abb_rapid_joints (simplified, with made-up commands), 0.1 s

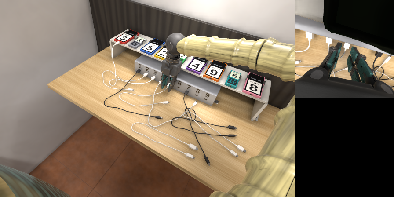R joints 102 40 64 94 99 72 -106, 795 -201 848, -2 1 -100, -40 -92 0, 28. Torso joints 613. Camera 145 -172 1427, 68 7 -73, 16 -98 6
MoveAbsJ [101.5,40.2,64.2,94.2,99.2,71.9,-106.4], v10, fine, tool0;
g_MoveTo 28.0;
Set_torso [613.4];

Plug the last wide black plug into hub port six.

MoveAbsJ [104.1,42.9,64.1,97.5,99.6,73.1,-103.1], v200, fine, tool0;
g_MoveTo 40.0;
